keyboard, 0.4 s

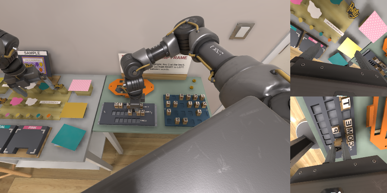R -45 634 364, 0 100 0, 3 0 100, 20. L -517 512 389, 0 100 1, 92 0 39, 110. Base. Head -28 55. Camera 717, 0 82 57, 100 0 0

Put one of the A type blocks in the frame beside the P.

R> a52 f2 x20
